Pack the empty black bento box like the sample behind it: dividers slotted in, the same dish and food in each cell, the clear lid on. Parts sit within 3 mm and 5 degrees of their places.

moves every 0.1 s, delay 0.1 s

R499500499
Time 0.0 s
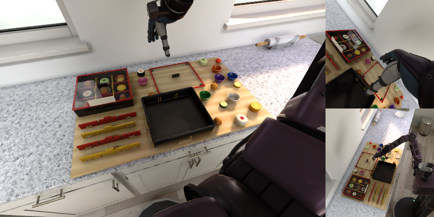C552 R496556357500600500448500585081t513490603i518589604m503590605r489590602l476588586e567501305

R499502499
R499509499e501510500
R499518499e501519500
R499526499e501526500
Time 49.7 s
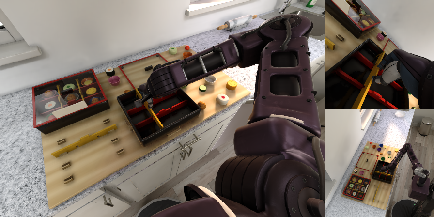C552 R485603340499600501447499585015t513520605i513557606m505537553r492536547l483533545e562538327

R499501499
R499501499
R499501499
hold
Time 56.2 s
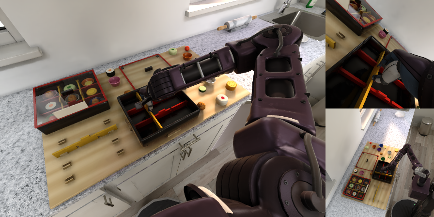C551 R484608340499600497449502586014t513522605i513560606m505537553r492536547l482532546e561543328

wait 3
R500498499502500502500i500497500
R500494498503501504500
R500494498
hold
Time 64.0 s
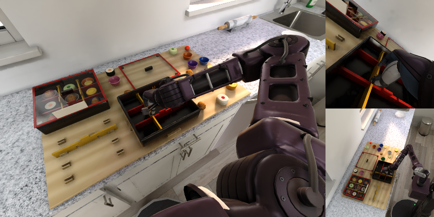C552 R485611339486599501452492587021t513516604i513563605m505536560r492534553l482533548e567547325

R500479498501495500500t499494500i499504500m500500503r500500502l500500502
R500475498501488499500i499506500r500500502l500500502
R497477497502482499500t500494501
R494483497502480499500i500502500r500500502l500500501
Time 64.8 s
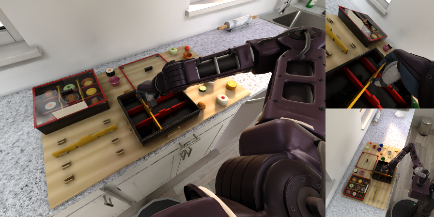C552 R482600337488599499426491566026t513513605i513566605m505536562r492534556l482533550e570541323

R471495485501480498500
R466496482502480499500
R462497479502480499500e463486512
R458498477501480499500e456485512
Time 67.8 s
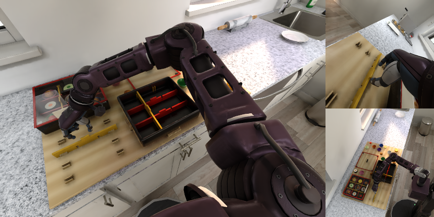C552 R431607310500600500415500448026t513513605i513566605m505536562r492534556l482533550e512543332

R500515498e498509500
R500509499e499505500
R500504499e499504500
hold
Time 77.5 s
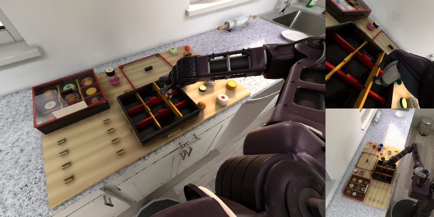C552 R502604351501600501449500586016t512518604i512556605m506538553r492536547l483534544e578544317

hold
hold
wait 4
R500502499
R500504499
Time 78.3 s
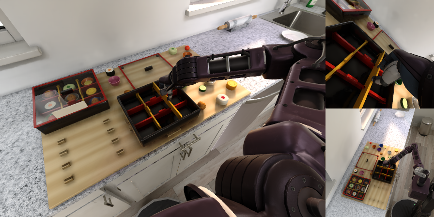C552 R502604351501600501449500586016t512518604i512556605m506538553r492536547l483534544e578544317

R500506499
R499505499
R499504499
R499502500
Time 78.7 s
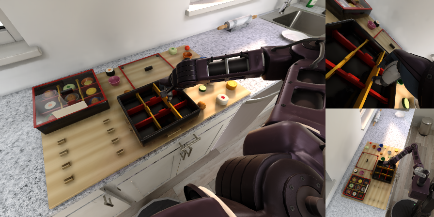C552 R502607351501600500449500586016t512518604i512556605m506538553r492536547l483534544e578545318

R499502500
R499502500
R499503499
R499504499
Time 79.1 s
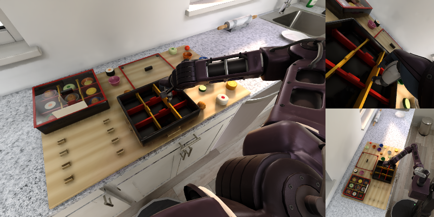C551 R502608351501600501449500586016t512518604i512556605m506538553r492536547l483534544e578545318

R499506499
R499506499
R499505499
R499504499
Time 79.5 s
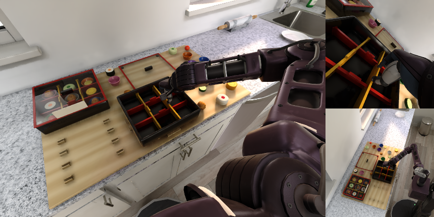C552 R502610351501600501449500586016t512518604i512556605m506538553r492536547l483534544e577546318

hold
R500501499
hold
hold
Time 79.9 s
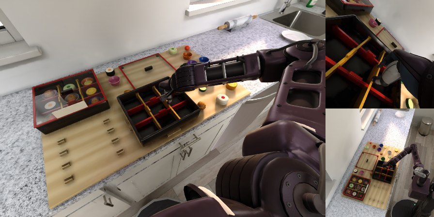C552 R502611351501600501449500586016t512518604i512556605m506538553r492536547l483534544e577546318

hold
Rt500506499i501494499
Rt501500500i500499500
Rt500498500i500502500
Rt500496500i500504500
Rt500493500i500509500m500499502r500500501l500500501
Rt500495500i500510499m500500505r500497503l500499503
Rt500499500i500509499m500499506r500498505
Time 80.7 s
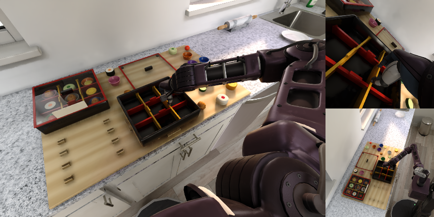C552 R502611351501600501449500586023t512514604i512561606m506537554r492536547l482534544e577546318

Ri500503500m500500505r500499503
R499494499i500499500m500500504r500500502l500500503
R499485499500499500500i500497500r500500502
R500476500500495500500m500500502l500500502
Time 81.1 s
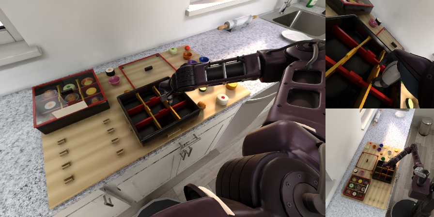C552 R502610351501600500449500586027t512513604i512568605m506537560r492534552l482533547e577546318

R501472501500489500500r500500502
R505474507500483500500r500500502l500500501
R510480516500480500500
R518488529500479500500r500500501
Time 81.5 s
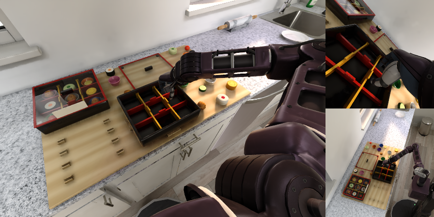C551 R503601352501600501439500579026t512513604i512566605m506537562r492534554l482533549e581544315

R525493540500479500500
R529496546500479500500
R528498546500479500500
R527500543500479500500
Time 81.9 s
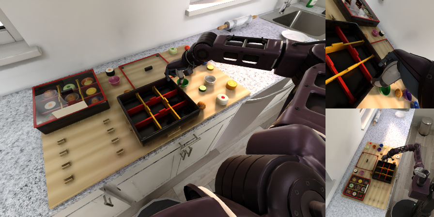C552 R512597366500600500420500560026t512513604i512566605m506537562r492534555l482533550e583545313

R525503540501479500500
R520508532501480501500
R513514521501482501500
R506516510501486500500
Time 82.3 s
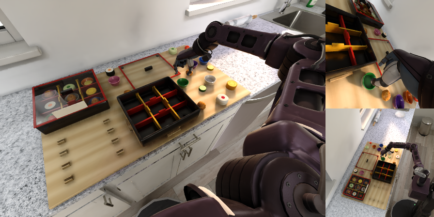C552 R522599382500600500407500536026t512513604i512566605m506537562r492534555l482533550e577545319

R502513503501491499500
R500508500
hold
R500500499500499500500
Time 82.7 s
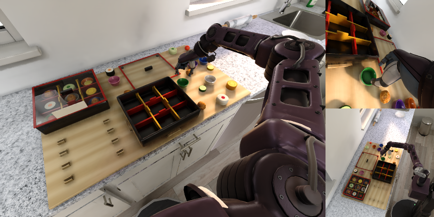C552 R523604385500600500403499523026t512513604i512566605m506537562r492534555l482533550e572548322

hold
R500499499500500500500
hold
hold
R499505499t500494500i500506500
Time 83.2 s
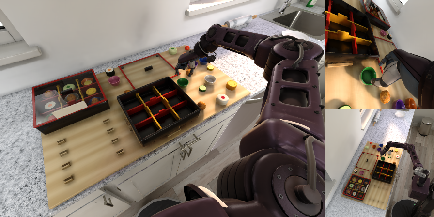C552 R523604385499600500403499522026t512513604i512566605m506537562r492534555l482533550e572548322

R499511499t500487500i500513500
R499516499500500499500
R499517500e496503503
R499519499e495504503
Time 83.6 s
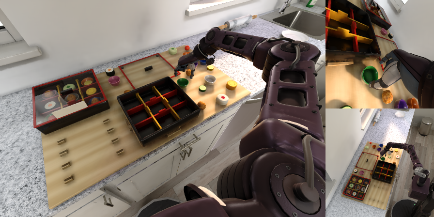C552 R523608385500600500403500522042t512502605i512577605m506537562r492534555l482533550e571549322

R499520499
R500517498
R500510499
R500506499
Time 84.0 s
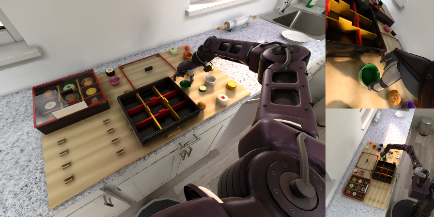C552 R523615385500600500403500522047t512498604i512579605m506537562r492534555l482533550e570551324

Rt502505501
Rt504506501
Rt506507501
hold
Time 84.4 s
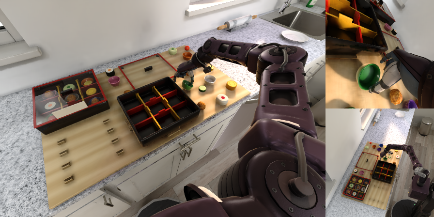C552 R524617385501600500403501522048t509497604i512579605m506537562r492534555l482533550e569552324

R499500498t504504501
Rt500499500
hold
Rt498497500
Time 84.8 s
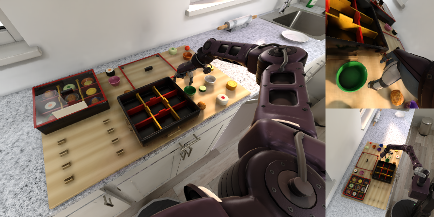C552 R523617385500600500403500522042t515503605i512579605m506537562r492534555l482533550e569552324

R499494499
R499486499t499499500
R500478499
R500473498
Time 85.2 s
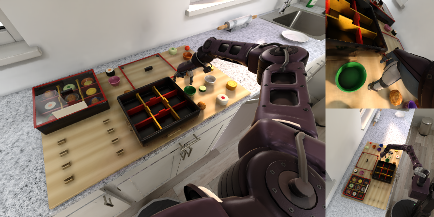C552 R523615385500600500403500522045t513500605i512579605m506537562r492534555l482533550e570552323

R500473498
R499475499
R499480499
R499486499
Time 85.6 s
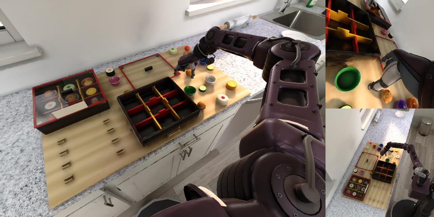C552 R523606385500600500403500522045t513500605i512579605m506537562r492534555l482533550e571548322

R499492498
hold
hold
hold
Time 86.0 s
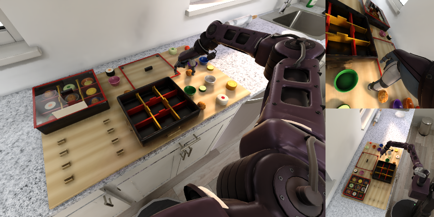C552 R523602385500600500403500522045t513500605i512579605m506537562r492534555l482533550e572547322

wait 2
R503501492
R507502485
R513504476
R515505471
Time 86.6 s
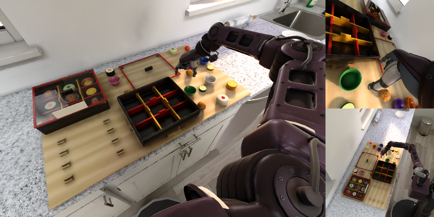C552 R525603382500600500403500522045t513500605i512579605m506537562r492534555l482533550e575547320

R515510471
R512514477
R506521486
R502525494
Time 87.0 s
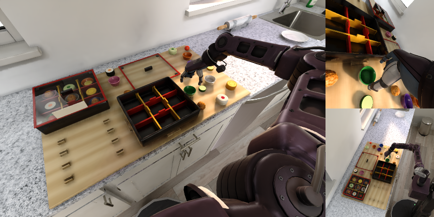C551 R530607372500600501403500523045t513500605i512579605m506537562r492534555l482533550e584549313

R499524499
R499518500
R499512499e497500504
R499508499e498499503
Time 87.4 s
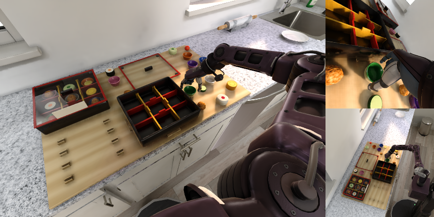C552 R531615372500600500403500522045t513500605i512579605m506537562r492534555l482533550e583551313

R499503499e499499502
Re499501501
hold
hold
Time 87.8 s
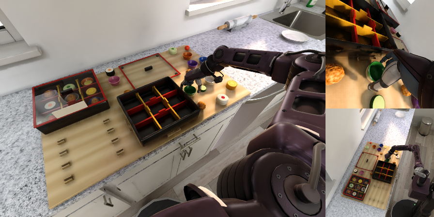C552 R531617372500600500403500522045t513500605i512579605m506537562r492534555l482533550e583551314

hold
Rt500504500i500494500
hold
Rt500504500i500494500
Rt500504500i500494500
Rt500504500i500494500
Ri500494500
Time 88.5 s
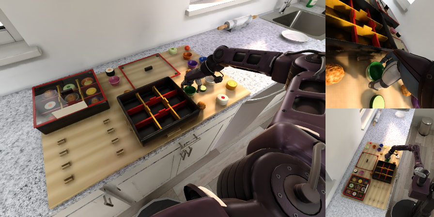C552 R531617372500600500403500522037t513504605i512571605m506537562r492534555l482533550e583551314

Ri501496500
Rt500505500i501494500m500500498r500501498l501501498
Rt500506500m500500497r500500497l501500498
R499497499t500507500i500493500
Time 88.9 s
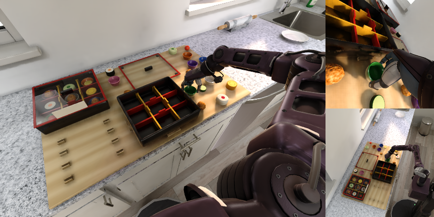C552 R531617372500600500403500522035t512505604i513569605m506537561r492534554l482533549e583551314

R499493499m500500497r500500498l500500498
R499488499t501507500r500500498l500500498
R500482499m500500497
R500478499
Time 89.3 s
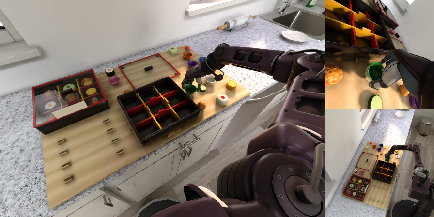C552 R531614372500600500403500522035t513505604i512569605m506537558r492534551l482533546e583550313

R500473499t500506500r500501499l500501499
R499470499
R490470499
R475473499
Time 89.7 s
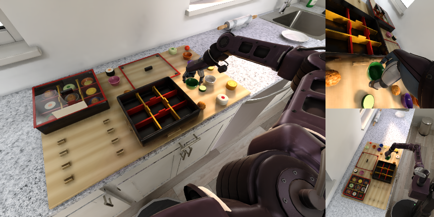C552 R531604372500600500403500522035t513505604i512569605m506537556r492534550l482534545e585549312

R459481500e483490515
R448488501e476488520
R446497501e473490521
R450503500e473492519
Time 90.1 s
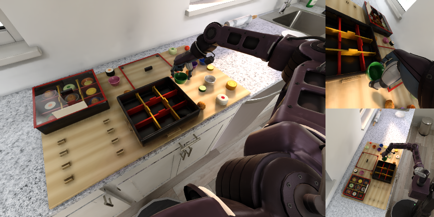C552 R515597372500600500403500522035t513505604i512569605m506537556r492535550l482534545e580545316

R461507499500500501500
R476511499
R489512499
R496509499
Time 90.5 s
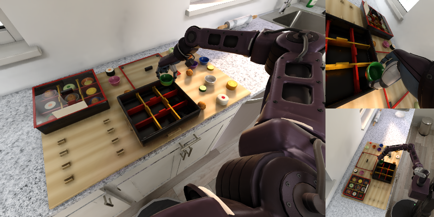C552 R502601372500600500402500522035t513505604i512569605m506537556r492535550l482534545e571543323

R498505499
hold
hold
R500499498
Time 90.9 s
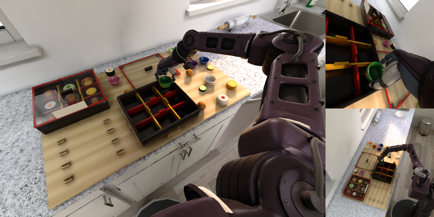C552 R501603372500600500403500522035t513505604i512569605m506537556r492535550l482534545e570544323

hold
hold
hold
R499506500
R499514500
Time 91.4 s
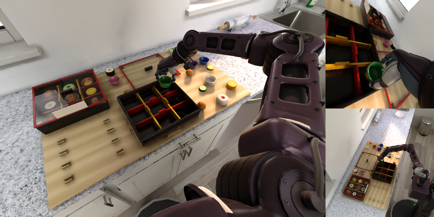C552 R502603372500600500403500522035t513505604i512569605m506537556r492535550l482534545e570544323

R499521500
R500523499
R500521499
R500516499
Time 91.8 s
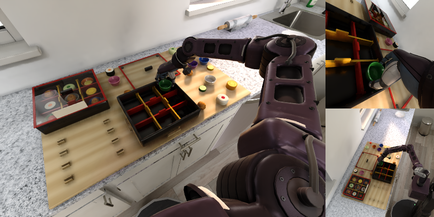C552 R501610373500600500403500522035t513505604i512569605m506537556r492535550l482534545e569547324

R500511499
R499507498
hold
hold
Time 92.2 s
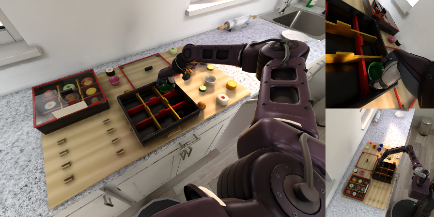C552 R502615373500600500403500522035t513505604i512569605m506537556r492534550l482534545e568549325

hold
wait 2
Rt500503500i501497500
Rt500499500i500499500
Rt500498500i500502500
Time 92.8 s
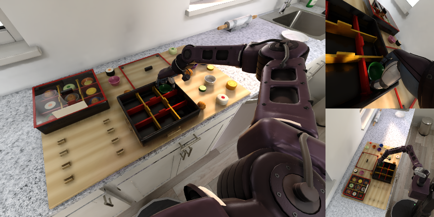C552 R501615373500600500403499522035t513505604i512569605m506537556r492534550l482534545e568549325

Rt500496500i500504500
Ri500504500
Rt500499500
R500496500t500501500
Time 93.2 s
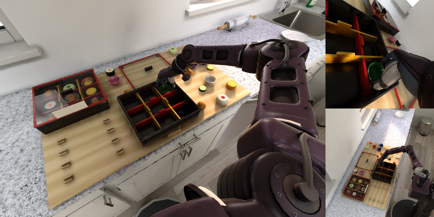C552 R501615373500600500403500522041t513501604i512573605m506537556r492534550l482534545e568549325

R500488500
R499478499i500502500m500500501
R499471498t500501500m500500503r500500502l500499502e504487497
R505468500500503500500m500500505r500499504
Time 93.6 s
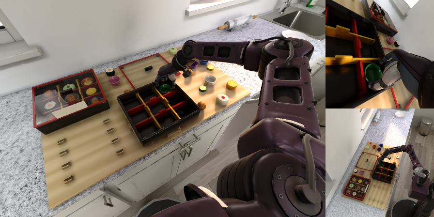C552 R502610373500600500403500522041t513502604i512575605m506537557r492534550l482534545e569548324

R515468504500507500500l500499502
R529473508500509500500m500500503r500500503l500499502
R542483512500509500500l500500501
R550491515500507499500l500500502
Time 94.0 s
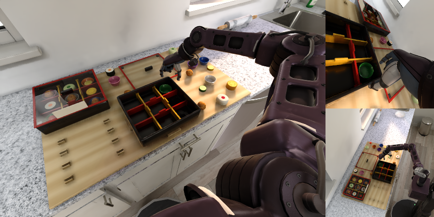C552 R509599375500600500405500531040t513503604i512575605m506536561r492534554l482532548e573544321

R553496516500506499500
R554498516500505499500
R554499516500506500500
R554499516500506500500
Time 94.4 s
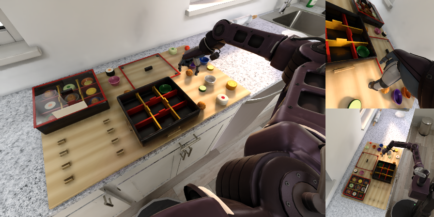C552 R529597381500600500408500538040t513503604i512575605m506536562r492534555l482532550e580546316

R554499516500507500500
R552502515500507499500e500500499
R547506514500507499500e497501503
R535510511501506499500e495501505
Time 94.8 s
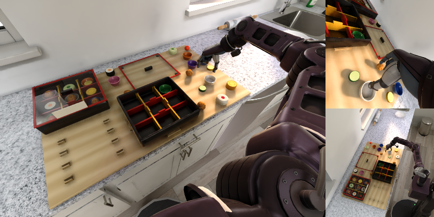C552 R550598388500600500411500546040t513503604i512575605m506536562r492534555l482532550e582548314

R521515506500505499500
R509514503
R502511500500502499500
R499506499
